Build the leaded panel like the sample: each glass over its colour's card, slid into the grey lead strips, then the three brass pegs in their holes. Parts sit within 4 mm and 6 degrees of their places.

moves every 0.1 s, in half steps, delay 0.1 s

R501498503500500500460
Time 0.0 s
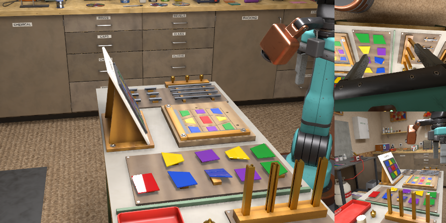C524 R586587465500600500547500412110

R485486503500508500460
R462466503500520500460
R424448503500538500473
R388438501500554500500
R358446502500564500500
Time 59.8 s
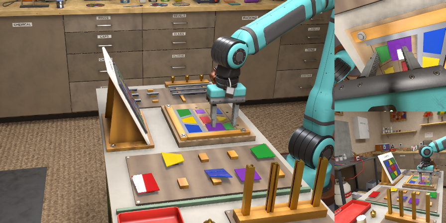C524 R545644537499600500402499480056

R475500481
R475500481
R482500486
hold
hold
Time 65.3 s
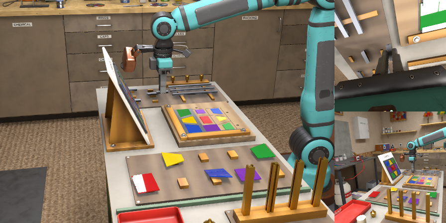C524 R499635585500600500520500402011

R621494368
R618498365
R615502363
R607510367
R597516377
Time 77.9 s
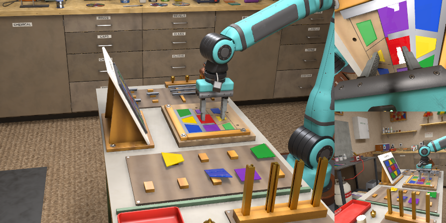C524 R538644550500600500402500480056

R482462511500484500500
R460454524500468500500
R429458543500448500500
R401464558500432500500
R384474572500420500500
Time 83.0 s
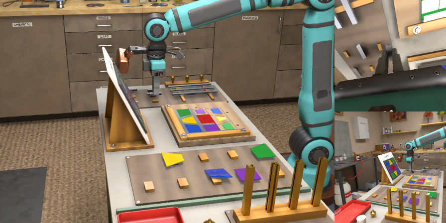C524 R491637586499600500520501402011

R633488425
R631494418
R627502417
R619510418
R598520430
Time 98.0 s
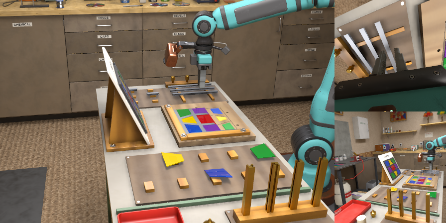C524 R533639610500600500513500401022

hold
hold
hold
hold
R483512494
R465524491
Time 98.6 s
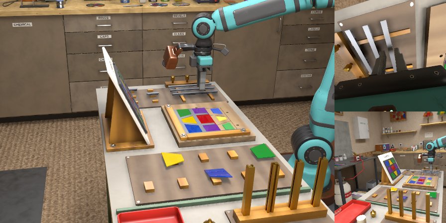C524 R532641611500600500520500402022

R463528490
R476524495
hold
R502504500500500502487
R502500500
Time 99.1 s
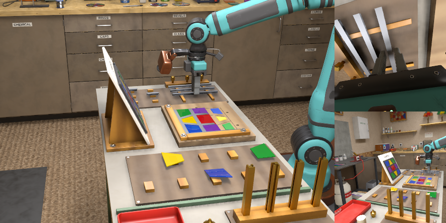C524 R527645610500600500520500402022

hold
hold
R502496500
R502486500502500500497
R503474496502504500497
R505462485500516500497
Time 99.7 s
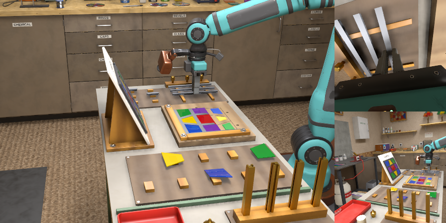C524 R527645610500600500520500402012

R509456467500532500497
R515456440500552500497
R520462416500568500497
R523468397500578500497
R525476389500582500497
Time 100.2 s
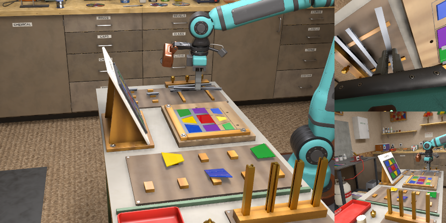C524 R529637601500600501492501400012

R527482385500584500497
R527488384498586500497
R527492383498586501497
R526496383498584501497
R527500383499584498497
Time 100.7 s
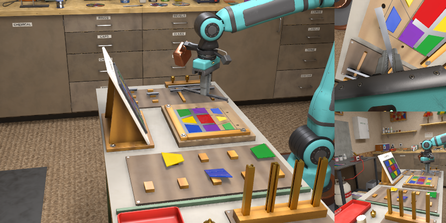C524 R534635581500600501444500417012

R527504384499584498497
R526510390499582499497
R524518401498576499497
R519524423498562499497
R514528445498548499497
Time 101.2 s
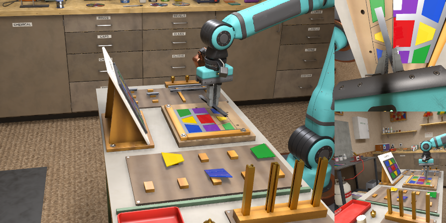C524 R539637558500600501407500463012

R509522469500530500504
hold
hold
hold
hold
R500510502
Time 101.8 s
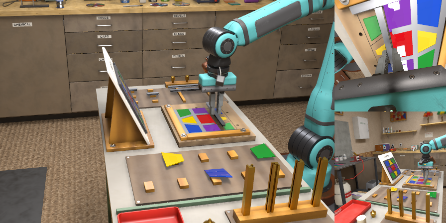C524 R540640552500600501402501480011

R500522502
R500526498498500500500
R503522495
R503512495
R505506497500500502510
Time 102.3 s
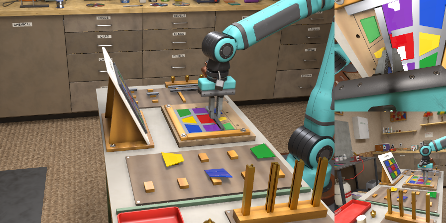C524 R540644552501600500402501480011

R502502498500500502504
R500500500
R494500499
R489500496
R485500495
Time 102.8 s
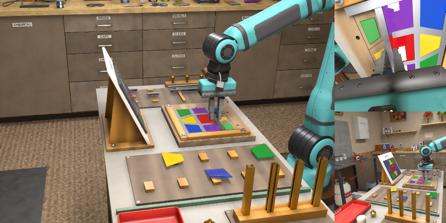C524 R540644551500600500402500480015

R485500495
R489500496
hold
hold
hold
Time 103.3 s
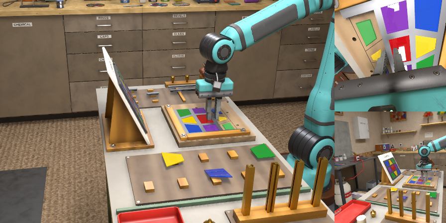C524 R538644551500600500402500480016

R500498500500500500504
R504496501
R504486501
R507472497500500502540
R516458481500498502540
R527450457500498502522
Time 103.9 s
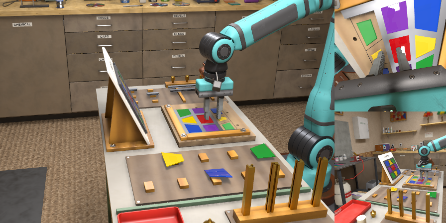C524 R538643550501600500402501480041

R549456422
R566464391
R579474369
R583484360
R585494356498498498500
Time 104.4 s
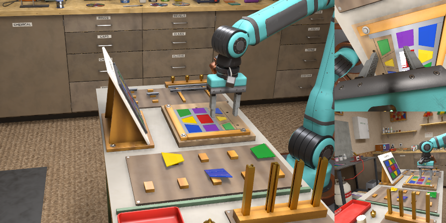C524 R546636536499600501402499479063

R585504358
R584512364
R576522375
R562530401
R544534428
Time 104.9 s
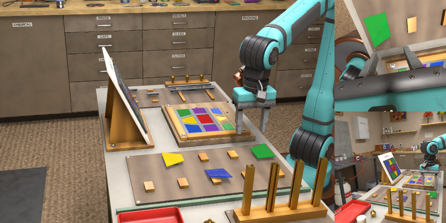C524 R562636509500600501402500478063

R527526461498498500500
R514516483
hold
hold
hold
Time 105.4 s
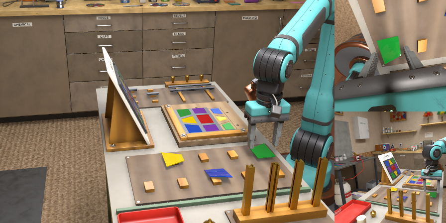C524 R568641500500600500403500478063

hold
R502512502
R501526502500502500500
R501530502
R502524500
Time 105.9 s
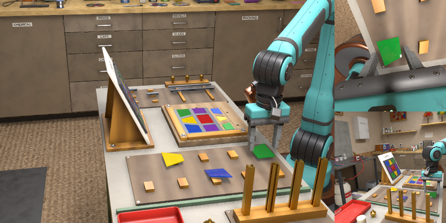C524 R568644500500600500402500478063

R502514500
R502506502500500500485
hold
hold
hold
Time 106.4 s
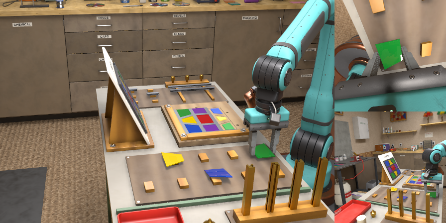C524 R568646500500600500402500478052

R502496500
R502486500
R501472504
R494456519
R485444542
R471444577
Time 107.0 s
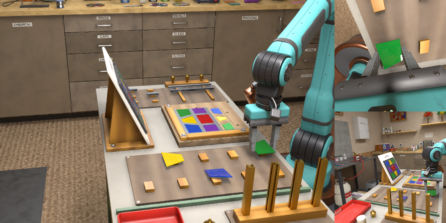C524 R568642501500600500402500478052

R457450609
R448464634500502500500
R443480645
R445498643
R450514632
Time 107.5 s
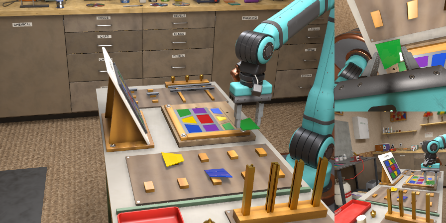C524 R559635522501600499402501479052

R462528604
R473536574502502502500
R485530542
hold
hold
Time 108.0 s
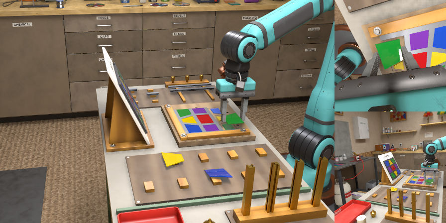C524 R552640539500600499402500480052

R502500502
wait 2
R502512500
R502524500
R502528500
R502522500
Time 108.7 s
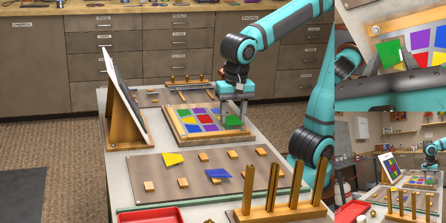C524 R552642539500600500402500480052

R502512500
R502506500500500500510
R502502500500500500504
hold
hold
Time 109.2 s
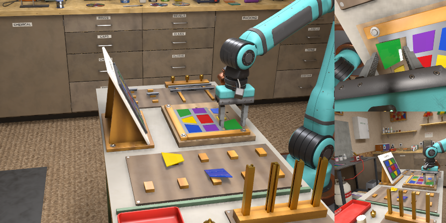C524 R552645539500600500402500480058

R500496500
R502490500
R505484503
R527484510
R547490518
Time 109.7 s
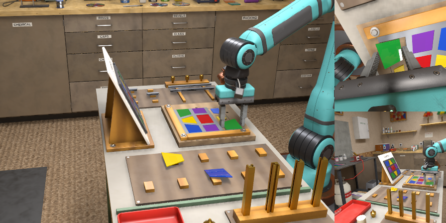C524 R552645539500600500402500480056

R549502518
R532510511
R503510496
R482506486
R475502481
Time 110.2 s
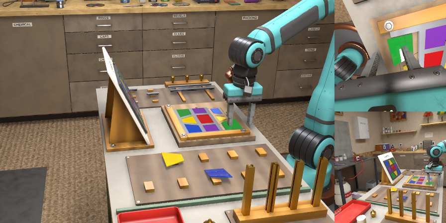C524 R558644542500600500402500480056

R475502481
R482502486
hold
hold
hold
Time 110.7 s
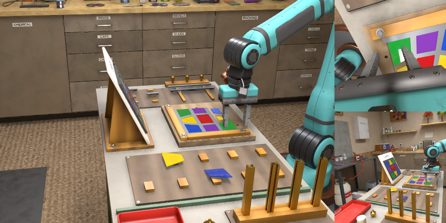C524 R554644539500600500402500480056

hold
R500490498
R498476502500498498466
R480464516500488500500
R459456541500474500500
R426460568500458500500
